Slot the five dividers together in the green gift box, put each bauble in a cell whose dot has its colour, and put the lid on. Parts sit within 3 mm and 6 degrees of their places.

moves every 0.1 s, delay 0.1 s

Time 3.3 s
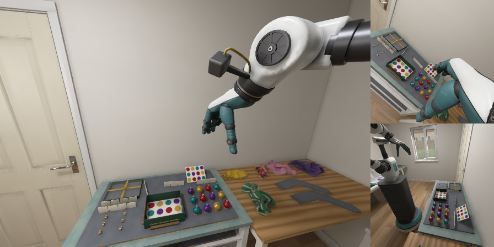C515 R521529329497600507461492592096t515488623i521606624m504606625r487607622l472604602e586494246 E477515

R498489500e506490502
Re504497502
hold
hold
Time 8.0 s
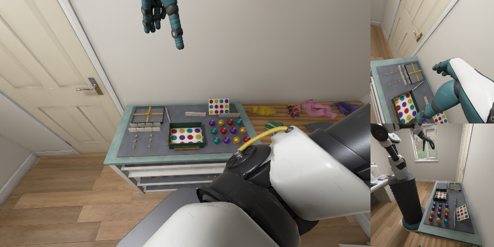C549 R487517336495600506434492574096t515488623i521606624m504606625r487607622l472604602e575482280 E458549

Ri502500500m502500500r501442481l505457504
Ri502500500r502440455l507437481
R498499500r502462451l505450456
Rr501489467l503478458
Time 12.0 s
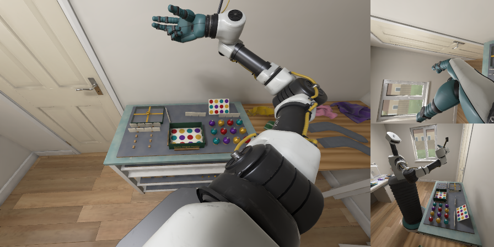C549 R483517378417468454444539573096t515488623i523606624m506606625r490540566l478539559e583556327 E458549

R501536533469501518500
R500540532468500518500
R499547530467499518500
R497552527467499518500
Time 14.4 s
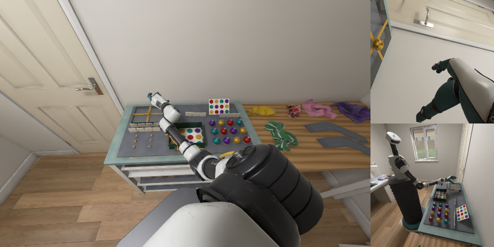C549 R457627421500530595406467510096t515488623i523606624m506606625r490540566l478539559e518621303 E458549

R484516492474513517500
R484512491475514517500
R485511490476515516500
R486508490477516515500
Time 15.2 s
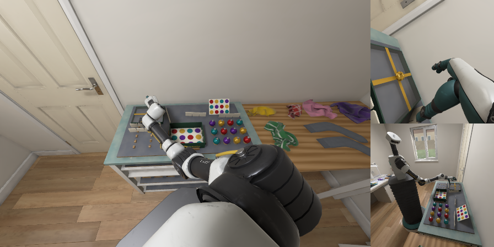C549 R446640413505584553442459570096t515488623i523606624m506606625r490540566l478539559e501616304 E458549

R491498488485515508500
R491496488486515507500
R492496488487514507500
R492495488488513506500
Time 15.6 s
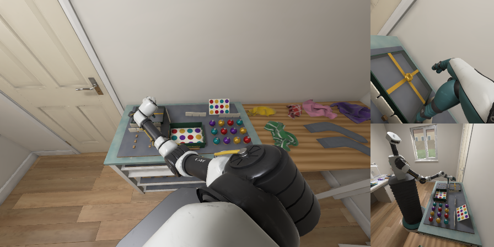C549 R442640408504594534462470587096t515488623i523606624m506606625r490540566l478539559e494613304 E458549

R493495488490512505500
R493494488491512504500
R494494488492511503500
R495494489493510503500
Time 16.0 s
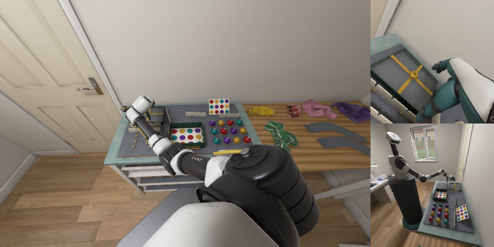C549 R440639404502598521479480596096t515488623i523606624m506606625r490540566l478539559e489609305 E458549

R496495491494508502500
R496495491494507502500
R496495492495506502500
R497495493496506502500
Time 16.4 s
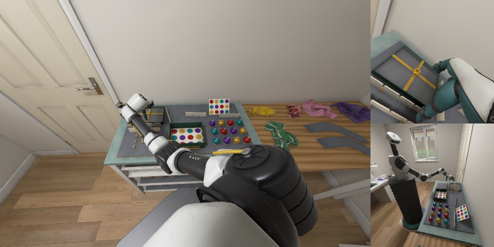C549 R438638400501599512490488599096t515488623i523606624m506606625r490540566l478539559e486607305 E458549

R498495495497504501500
R499496495498503500500
hold
R500498497500501500500
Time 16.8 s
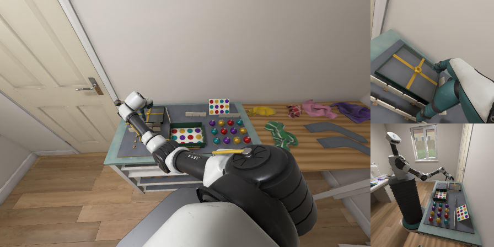C549 R437637399500600509496491600096t515488623i523606624m506606625r490540566l478539559e484605305 E458549

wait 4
R499497498
hold
hold
R500497498
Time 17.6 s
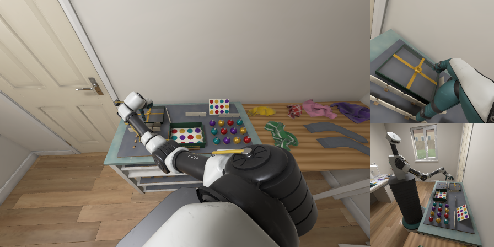C549 R437637398500600509496491600096t515488623i523606624m506606625r490540566l478539559e484605305 E458549

hold
R500498498
R500500498t500506501i500490501m500493500
R500505498t500512501i500485501m500488500
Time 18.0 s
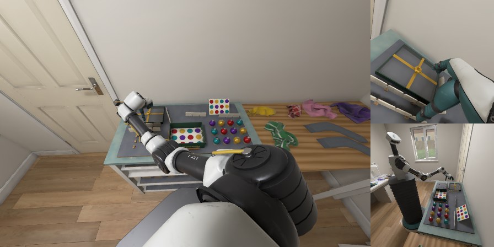C549 R437637398500600509496491600096t515488623i523605624m506606625r490540566l478539559e484605305 E458549

R500510498t500513501i501486500m500488500
R500513498t500513500i501489500m500488500
R500514499t500512500i500488500m500488500
R500514499t500513500i500487500m500488500
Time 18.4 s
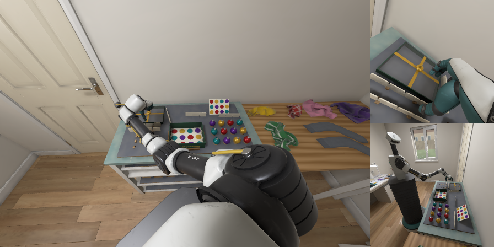C549 R437641398500600509496491600070t515504624i524587625m506591625r490540566l478539559e485606305 E458549

R501514499t500513500i500488500m500488500
R501513498t500511500i500488500m500488500
R500513498t500510500i500488500m500488500
R500514498t500509500i500493500m501488500
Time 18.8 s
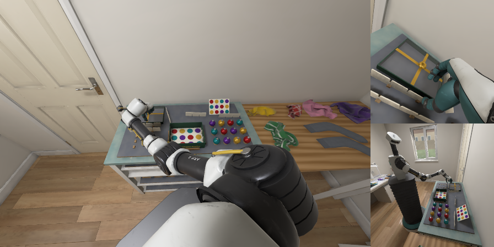C549 R437647398500600509496491600040t515519624i524571625m506575625r490540566l478539559e485607304 E458549

R500514499t500510500i500495500m501493500
R500514499t500503500i500497500m500495500
R500514499t500504500m500497500
R500513499t500503499i500498499m500497499
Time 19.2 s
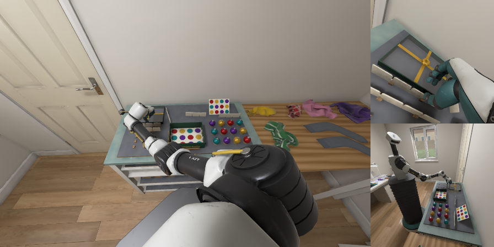C549 R437653398500600509496491600023t515527624i524564625m506566625r490540566l478539559e486607304 E458549

R500512498t501512497i499494498m500494498r500501498l501500498
R500506498t500504499i500498499m500498499r499500500l501500500
Rt501508498i499496499m500496499r500500498l500500498
Rt499495501i500504501m500502501r500500501l500500501
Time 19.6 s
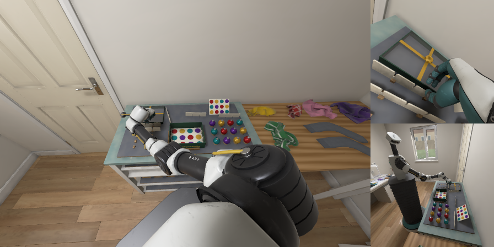C549 R437657398500600509496491600011t516535623i523560624m506561624r490540565l479539559e486607304 E458549

hold
Rt499495502i501503501m500501501
R500503499t500502501i501497501m500496501
R501510498
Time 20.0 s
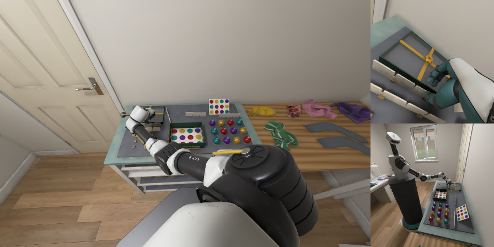C549 R437657398500600509496491600017t515531624i523563625m506562625r490540566l479539559e486607304 E458549

R501515498t500505500i500495500m500495500
R501515498t500505500i500494500m500494500
R500510498500500501500i500494500m500494500
Rt500504500i500494500m500494500
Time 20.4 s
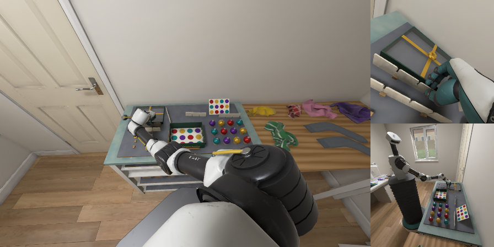C549 R437663398500600509496491600004t515537624i524557626m507555626r490540566l479539559e486607305 E458549

Rt500504500i499495499
Rt500503499i499498499m500498499
Rt501509497i499497498m499496497r500500498l500500499
Rt502515494i498494497m499493495r500500497l501500497
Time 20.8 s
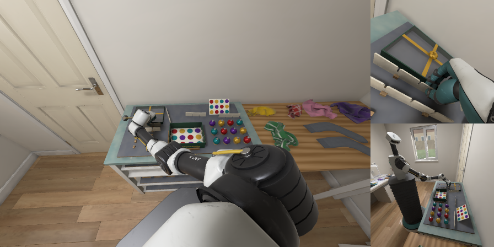C549 R437664398499600509496491600000t515538625i524553625m507552626r490540566l479539559e486607305 E458549

R500491499
R500479499t501514495i498493498m499492496r500500497l501501497
R505465498r500500497l501500498
R513454496l500500498
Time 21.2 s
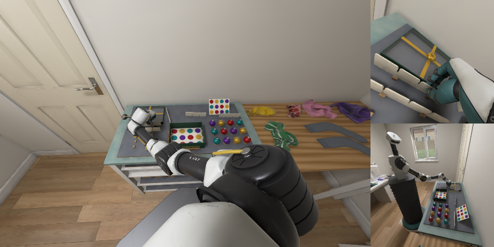C549 R437660398499600509496491600000t515540624i523552625m506552625r490540562l479540556e486607304 E458549

R529457492i499493497r500500497l500500498
R543469488500500501500
R555483485500500502500r500501497l500501498
R558489485
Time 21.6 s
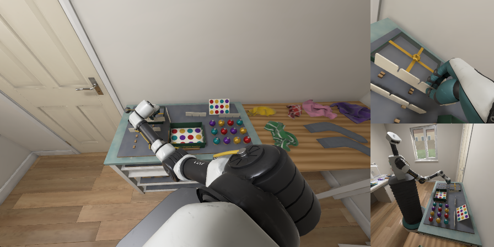C549 R449646395498600509496491600000t515539624i524552625m506552625r490540559l479540553e493614301 E458549

R559492485500500502500
R558492485r499501499l500501499
R558492485499501502500
R559492485
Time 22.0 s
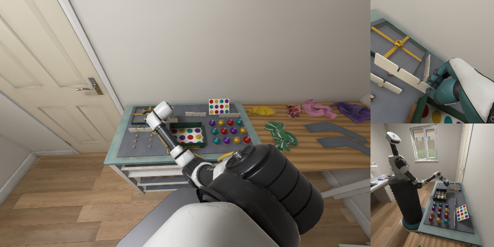C549 R471644389495599509496491600000t515539624i524552625m506552625r490541557l478541552e511623296 E458549

R559493485500500502500r500501499l500501499
R559493485
R556493486500500502500
R553493486
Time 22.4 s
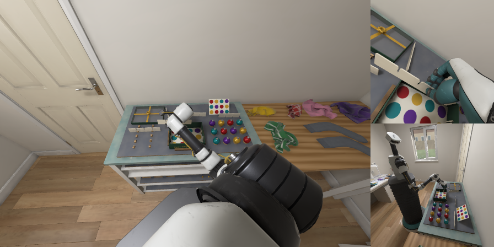C549 R493641384493599509497491600000t515539624i524552625m506552625r490542556l478542551e539626295 E458549

R545497488499500502500
R531507491
R516513495
R504511498
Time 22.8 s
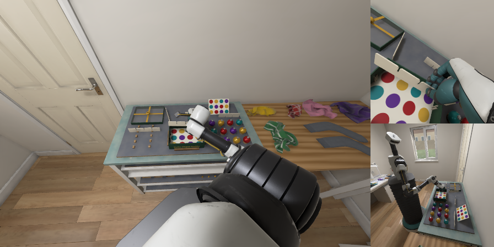C549 R508642380490599508497491600000t515539624i524552625m506552625r490542556l478542551e569614297 E458549

hold
hold
hold
R500499499
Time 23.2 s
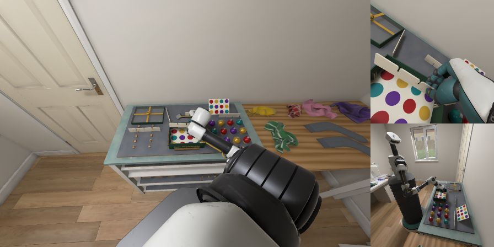C549 R509644380491599508497491600000t515539624i524552625m506552625r490542556l478542551e572613295 E458549

hold
R499500500t501518493i498492497m500491496r500501500
R497503501501498502500
R497506502501498504500t501519492
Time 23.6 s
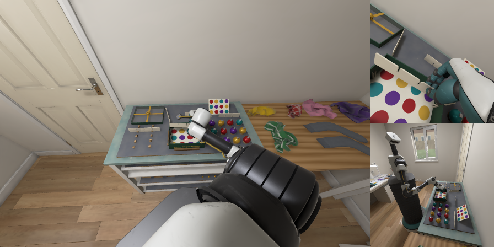C549 R509645380490599508497491600000t515539624i524552625m506552625r490543556l478542551e572613295 E458549

R498508501501498503500m499491495
R499507500
R500505499
R501504500
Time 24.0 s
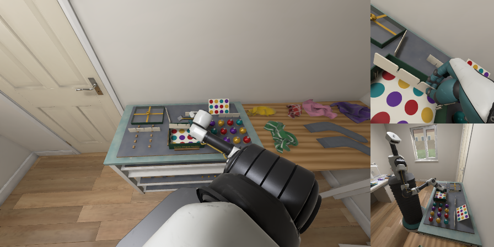C549 R509648380487599509495490599000t515540624i524552625m507552625r490543556l478542551e573613294 E458549

R501503500500500498500
R500502500500500497500
R498502499500500495500
R497503499501500495500
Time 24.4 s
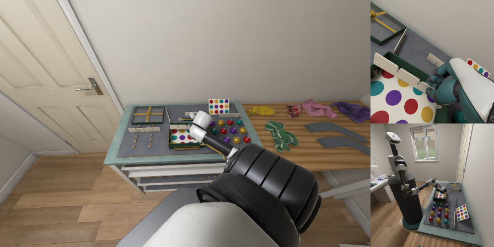C549 R509649380489599509495490599000t515540624i524552625m507552625r490543556l478542551e572614293 E458549

R497504499501500495500
R497504500500500496500
R498503500
R499502499
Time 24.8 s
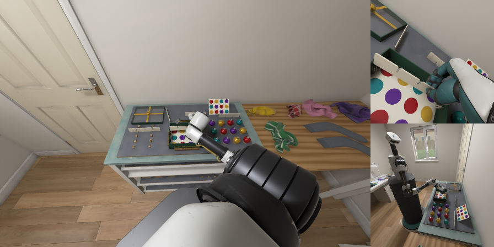C549 R509651380495599509494490599000t515540624i524552625m507552625r490543556l478542551e566618292 E458549

hold
R499499499
hold
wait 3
R498499500
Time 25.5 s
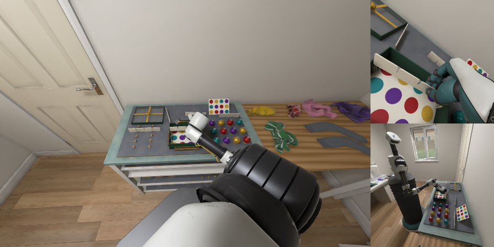C549 R509652380495599509494490599000t515540624i524552625m507552625r490543556l478542551e565619291 E458549

hold
hold
R499499500
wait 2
R499499499501501500500
R499499499502501499500
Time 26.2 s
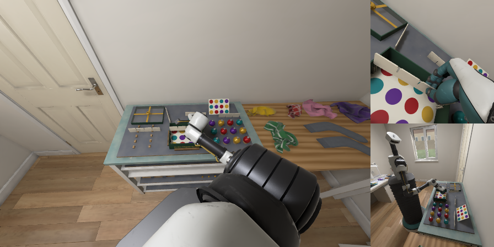C549 R509652381495599509494490599000t515540624i524552625m507552625r490543556l478542551e565619291 E458549

R499501498502501499500
R500503499
R500505499
R500505499
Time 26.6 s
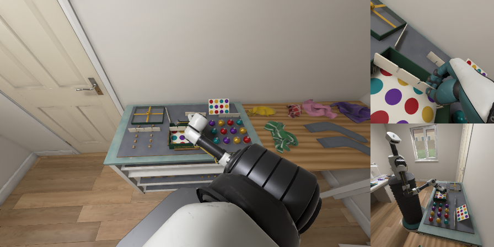C549 R509653380496599511495488599000t515540624i524552625m507552625r490543556l478542551e564620290 E458549

R499505499
R499505500
R499505500
R499504500
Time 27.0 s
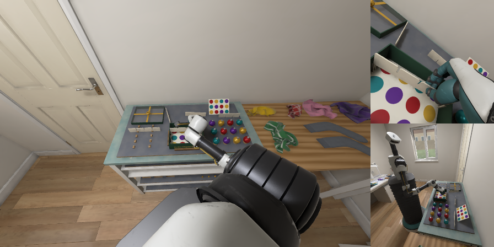C549 R509655380496599511495488599000t515540624i524552625m507552625r490543556l478542551e563621289 E458549

R499505499
R499505499
R499505499
R499505500
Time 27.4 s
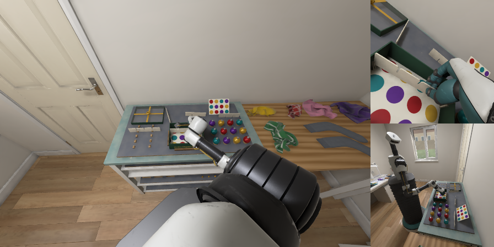C549 R509657380496599511495488599000t515540624i524552625m507552625r490543556l478542551e562621288 E458549

R499505500
R499505500
R499504499
R499505499t502518493i498493497m498490495
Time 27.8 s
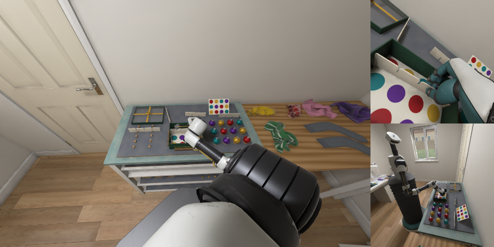C549 R509660380496599511495489599000t515540624i524552625m507552625r490543556l478542551e561622287 E458549

R499505499
R499505500
R499504500
hold
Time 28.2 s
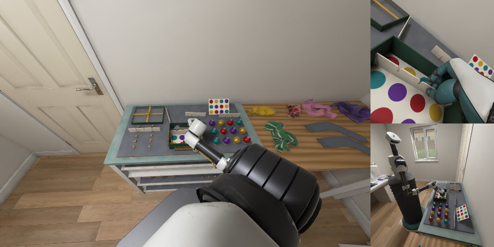C549 R509662380496599511495488599000t515540624i524552625m505552626r490543556l478542551e560623286 E458549

hold
hold
R499500499t501511496i499496498m500494497
R499501499t500502500i500499500m500499500
Rt500498500i500502500m500502500
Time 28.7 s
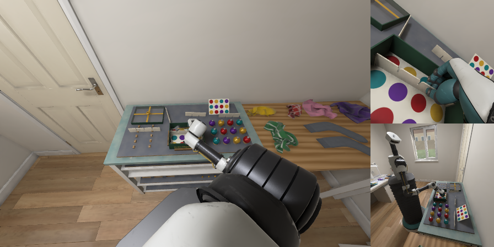C549 R509663380496599512495488599000t515539624i524552625m505552626r490543556l478542551e560623286 E458549

Rt500496500i500504500m500504500
Rt500492500i501509500m499510500r500499501l500499501
R500497500t500491500i500510500m500511500r500500503l501498504
R499485500t500495500i500507500m501507500r500499504l500499503
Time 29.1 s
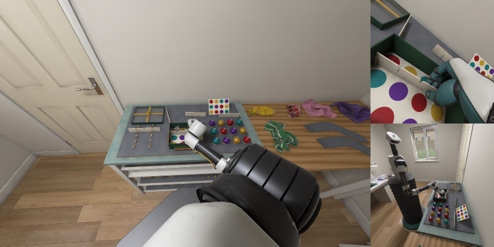C549 R509664380496599511495488599010t515533624i524558625m505559626r490543557l478542551e560623286 E458549

R497473500r500499503l501498505
R483464501r500497504l500500503
R467464503r500498504l500500503
R450476505499500499500r500498503l500500502
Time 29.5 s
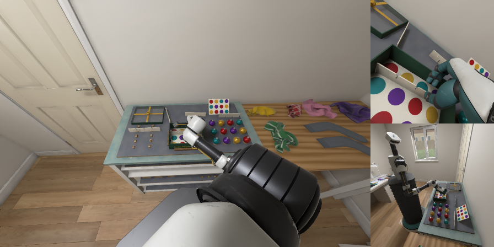C549 R505654381496599512495488599019t515530624i524563625m506563626r490540562l478540557e560622288 E458549

R440490505r500500502
R435500505r500500502
R434502506500500499500l501500501
R436502506500500499500
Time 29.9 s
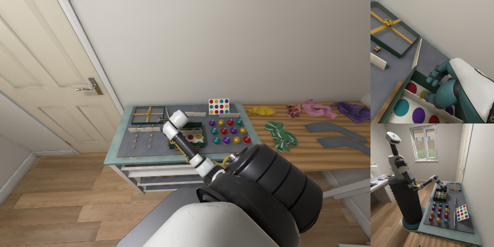C549 R484651383497599510495490599019t515530624i524563625m506563626r490540565l478540558e532628289 E458549

R436501505499499499500r500501501
R436501505l500499501
R436501505500500499500
R436502505500500499500
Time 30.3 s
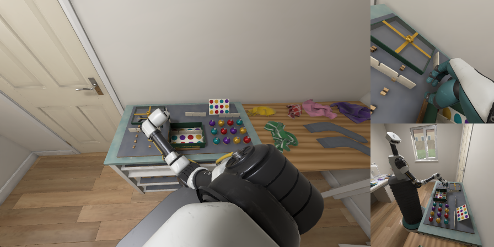C549 R459652386499600509494491599019t515530624i524563625m506563626r490540566l479539559e506624291 E458549

R439502504
R454509503
R472515501
R489514500
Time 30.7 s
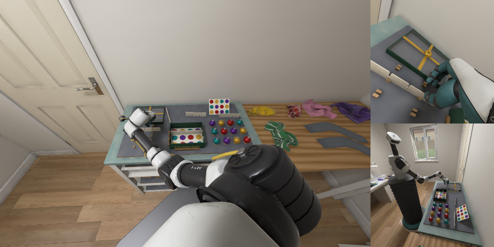C549 R439655388500600509494491599019t515530624i524563625m506563626r490540566l479539560e490615295 E458549

hold
hold
hold
hold
